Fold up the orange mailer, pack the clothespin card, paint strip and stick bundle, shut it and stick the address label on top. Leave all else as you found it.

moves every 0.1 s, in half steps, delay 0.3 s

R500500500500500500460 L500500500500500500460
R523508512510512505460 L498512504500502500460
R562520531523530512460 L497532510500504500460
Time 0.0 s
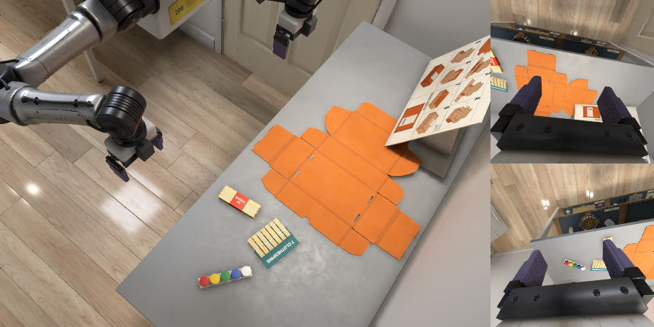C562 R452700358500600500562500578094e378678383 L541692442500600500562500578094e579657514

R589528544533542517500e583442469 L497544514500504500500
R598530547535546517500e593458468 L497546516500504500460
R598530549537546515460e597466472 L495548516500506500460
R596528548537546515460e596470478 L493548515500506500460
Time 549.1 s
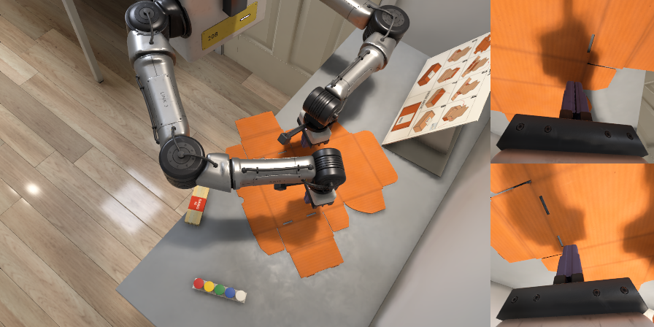C562 R559746355500600500474500597000e477700357 L559745399500600501466499594000e609696464

hold
R504502500 L500502500
R518510506500498500500 L500512500
R529520509500494500500 L500522500
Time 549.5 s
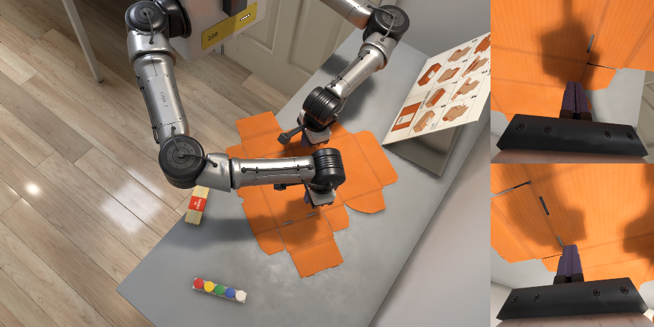C562 R558746355500600500474500597000e477700357 L559745399500600501466499594000e609696464

R535526511500494500500 L502526502
R537526511500494500500 L502524502
R537524509498494500500 L500526502
R535524509498494500500 L500526500
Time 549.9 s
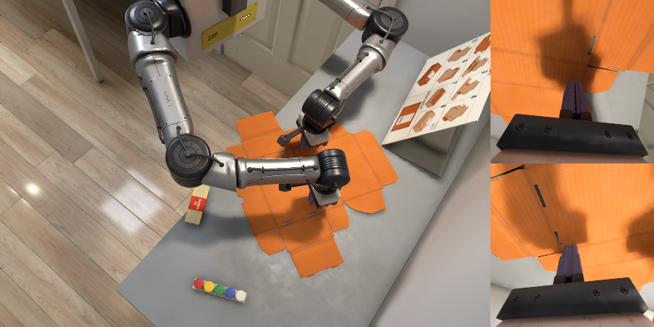C562 R563749356500600500472500596000e480701358 L559748399500600501466499594000e609698464

R535524511500494500500 L500524500498500500500
R533522511500494500500 L500524500
R520518506 L500518502
R506514501 L500512500
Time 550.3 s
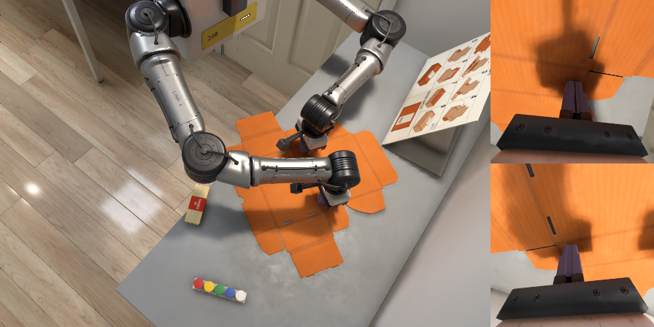C562 R571754359499600500468500595000e488704362 L559754399500600500466500594000e609701464

R500510498 L500510498
R496508496500502498500 L498510496500502500500
R481508488500508500500 L489510487500514500500
R462508477500516500500 L482510476500524500500
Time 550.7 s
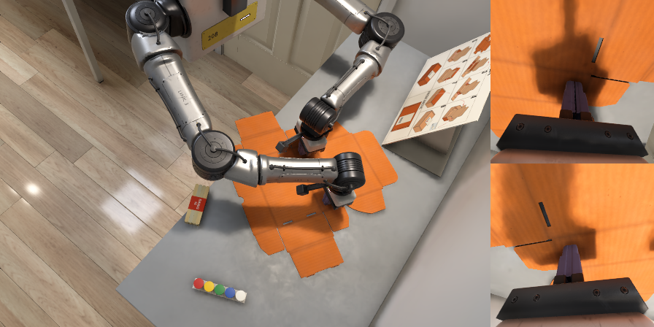C562 R574757360500600500465500594000e493706365 L559757399500600500466500594000e609703464

R450508470500520502500 L485510469500530500500
R447508465500524502500 L493510469500532500500
R455508466500528500500e461500483 L508510475500532500500
R463508467500532500500e467496485 L524510478500530500500
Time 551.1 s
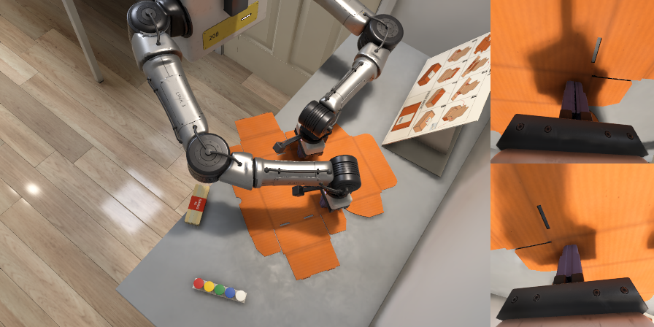C562 R571757357501600500473500596000e490706363 L558757396500600500477500597000e607703462

R477508468500536502500 L536510479500526500500
R488508471500534502500 L537510485500522500500
R497508484500522500500 L525510494e504494502
Le504496504
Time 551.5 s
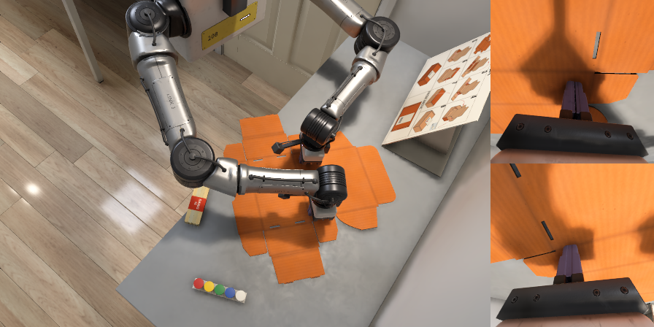C562 R562757350500600500493500600000e482706359 L560757391500600500499500600000e604703459

hold
L504510502500500500500
R496508498500504500500 L506510501500504500500
R486508497500518500500 L517510491500518500500
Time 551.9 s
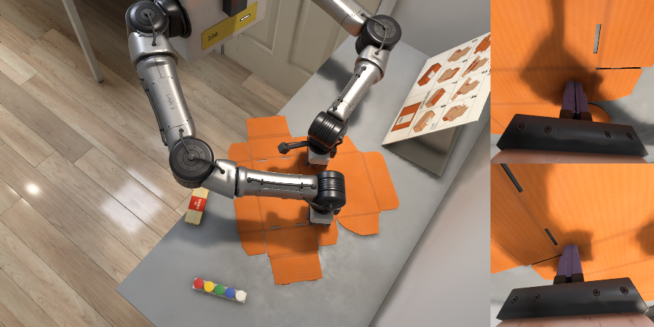C562 R562757347500600500507500600000e481706359 L564757389500600500506500600000e605701459

R476508496500532500500 L528510482500532498500
R470508495500538500500 L530510476500538500500
R470508497500540502500 L530510476500540500500
R472508498500540502500 L530510476500540500500
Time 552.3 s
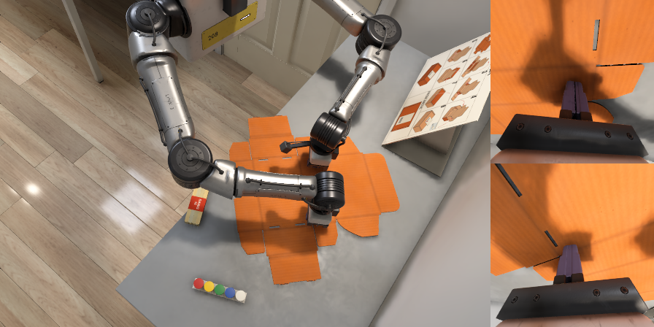C562 R561757347500600500515500599000e480706359 L566757388500600500515500599000e605701459

R472508500500540500500 L530510478500540500500
R470508497500540500500 L530510476500540500500
R472508498500536500500 L528510480500536500500
R480508500500520500500 L517510487500522500500
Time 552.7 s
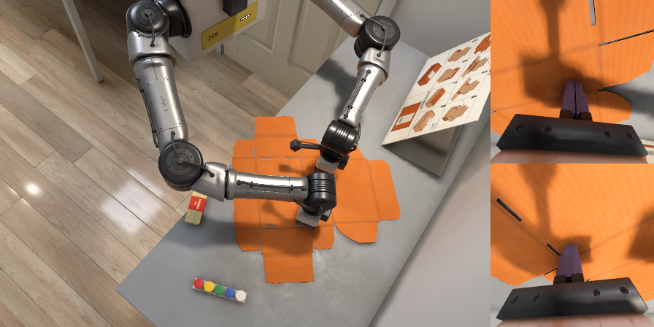C562 R556757346500600500543500590000e475707358 L572757383500600500543500590000e603701458

hold
hold
R498508502 L500510504500498500500
R508508499500486502500 L493510507500486500500
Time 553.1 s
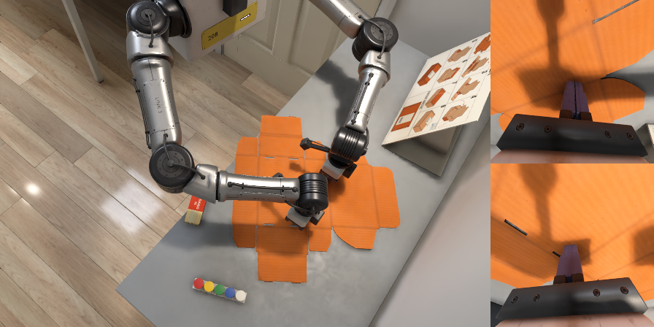C562 R552757345501600500560500580000e470708357 L577757379500600500561500580000e602701456

R521508494500474502500 L487510513500472500500e504500502
R529508492500468500500 L481510516500466500500
R529508494500466500500 L480510518500466500500
R529508494500464500500 L478510518502466500500
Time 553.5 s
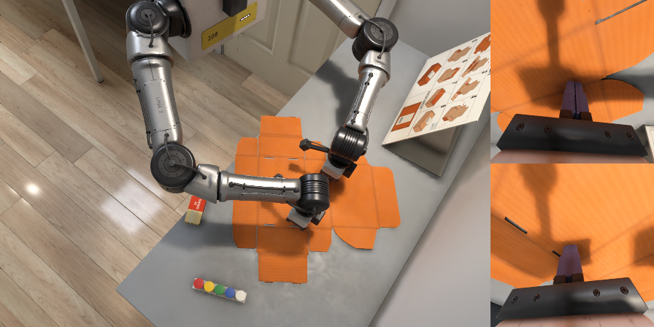C562 R553757344500600500555500583000e471708357 L576757379500600500555500583000e602701456

R527508494500468500500e533490509 L479510516502468502500
R516508499500480500500 L483510513500480502500
hold
hold
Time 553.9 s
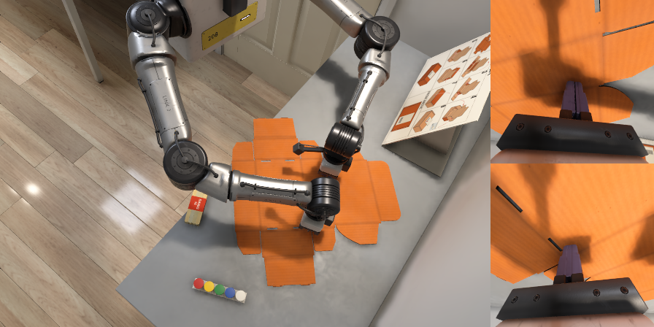C562 R559757342500600500533500594000e478707358 L574757382500600500533500594000e603700457

hold
R492508505 L504510502
R483508507 L516510495
R479508508 L529510490
R477508508 L531510489
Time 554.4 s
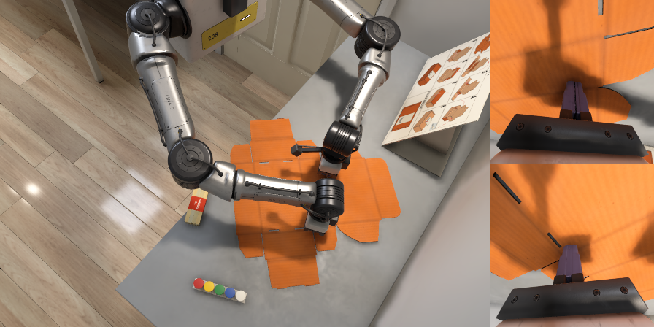C562 R560757342500600500527500596000e480706359 L573757382500600499528501596000e603701458

R479508510 L531510487
R479508510 L529510486
R481508512 L527510484
R483508513 L525510484
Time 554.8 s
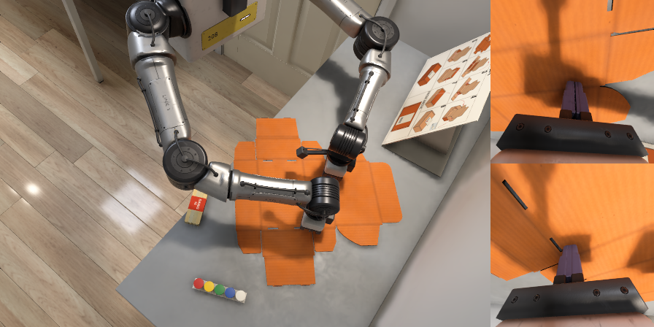C562 R558757343500600500527500596000e477706358 L577757380500600500528500596000e603701457

R487508511 L517510491
hold
R494508505
hold
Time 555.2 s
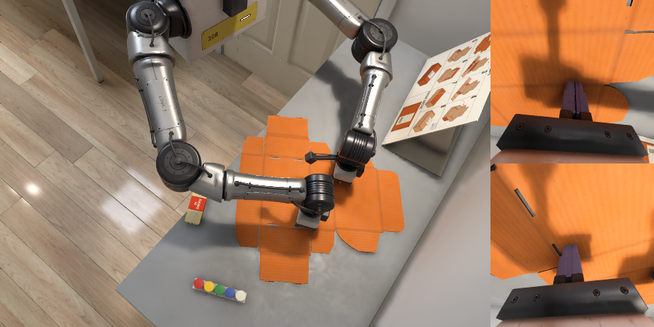C562 R555757345500600499527501596000e474706357 L582757376500600500528500596000e601701456

R492508505
R485508515 L504510502
R478508524
R475508530 L504510502
R477508530
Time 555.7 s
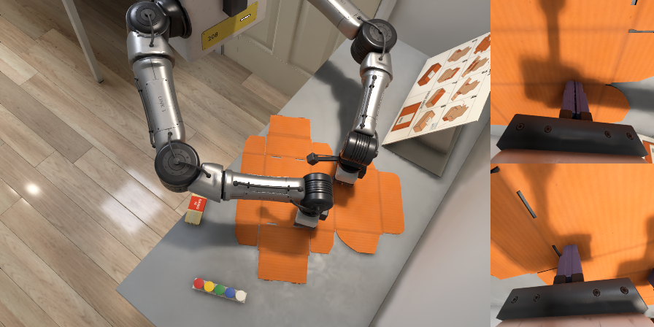C562 R554757345500600499527501596000e473707357 L583757376500600500528501596000e601701455

R484508521 L504510504
R491508511502500500500
R495508508
hold
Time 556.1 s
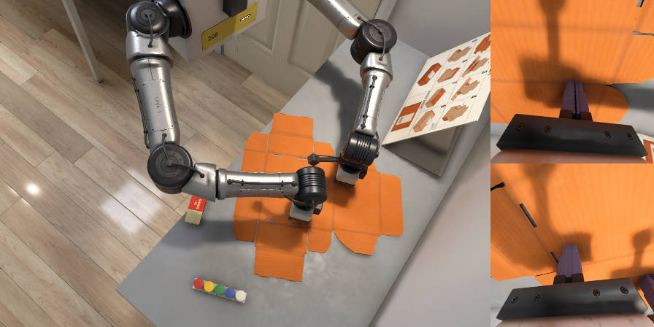C562 R550757349500600499527501596000e469707356 L584757375500600500528500596000e600701455

R495502506 L501502506
R498466502 L501464510e510474503
R503430492500498500500 L496426522500496500500e523450514
R518428455500494500500 L488426549500492500500
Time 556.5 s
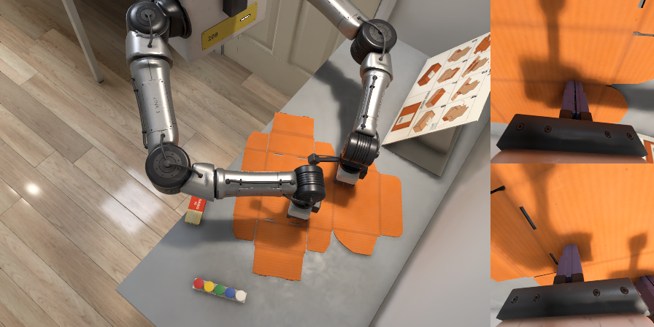C562 R550757350500600500527500596000e468707356 L584757375500600500528501596000e601701455

R529456422500492500500 L479460582500490500500
R534484411500490500500 L473488608502490500500
R534500411500490500500 L470500612502490500500
R534504409500490500500 L471504606500490500500e543500566
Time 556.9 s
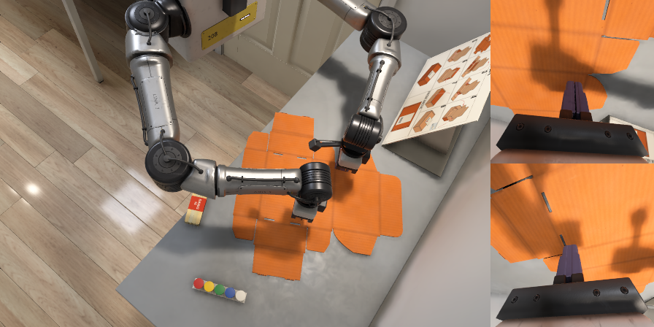C562 R552746344500600500525500597000e470702355 L582746383500600499524501597000e606694460

R534502411498490498500 L474504596500490502500e539498566
R523502438 L482502569
R508502475498498500500 L491502531
R501500494
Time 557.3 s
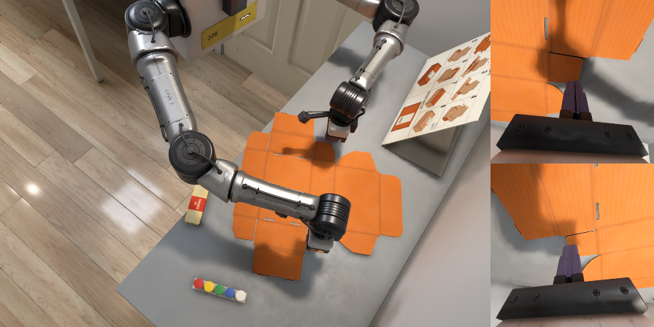C562 R559745325500600501517499598000e483699359 L576745406501600499517501598000e617694475

hold
hold
hold
hold
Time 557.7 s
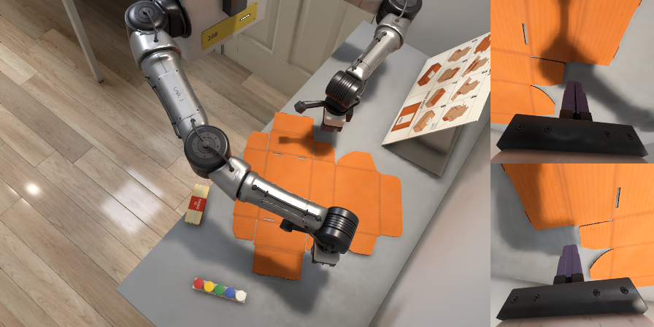C562 R560745319500600500516500599000e491698362 L575745412500600499516501599000e620694480

R500502500 L500500500
L502500500
hold
hold
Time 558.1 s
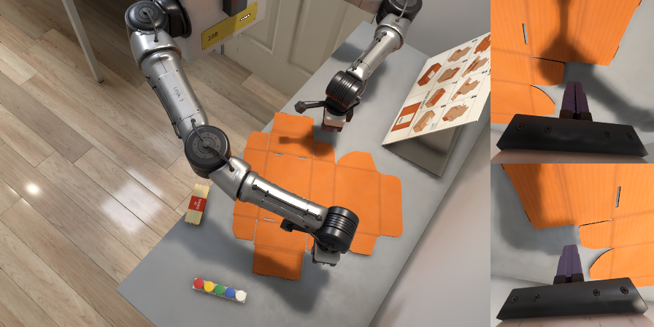C562 R561745319500600500515500599000e491698362 L575745412500600500516500599000e620694480

hold
R500528500 L498530498
R498556502 L496558496
R498560504 L496560498
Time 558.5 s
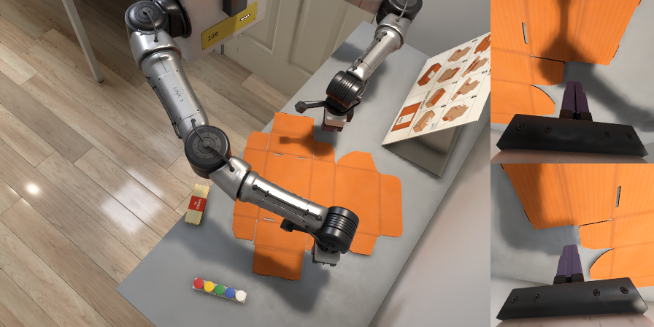C562 R561746319500600500516500599000e491698362 L575745412500600500516500599000e620694480

R498544504 L498544498
R502526504 L500526496
R502514504 L501514494
R501504506 L499506492
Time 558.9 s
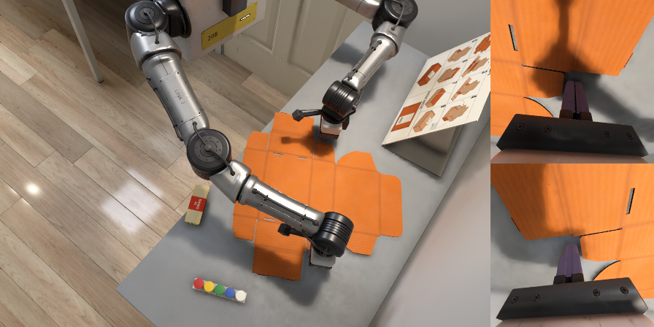C562 R560755320500600500515500599000e492702363 L575755412499600500515500599000e619699480

R501502510 L497502490
R501500508e494496497 L497502490
R501498508e498492496 L499500492
R501490508 L499492492
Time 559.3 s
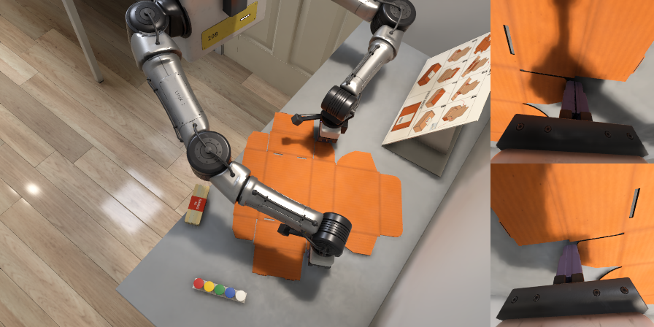C562 R561758321500600500515500599000e491704363 L575758410500600500515500599000e619701479

R503480508 L499480492
R505476510 L499474490498500500500
R505476512 L499474490
R505476514 L497474488
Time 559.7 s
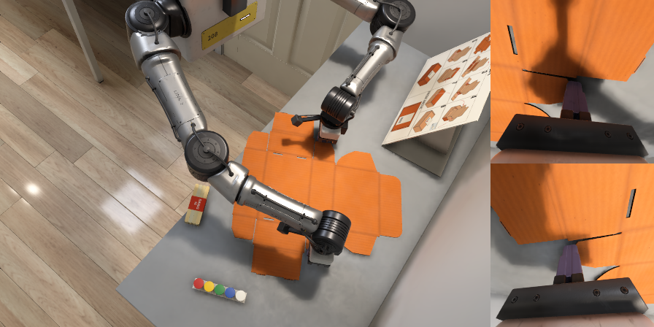C562 R560757321500600499516501599000e490703362 L574757410500600501516499599000e618701478

R503482512 L497478490
R500500496 L499498506
R498518480 L502518522
R499530484 L502532520e507508515
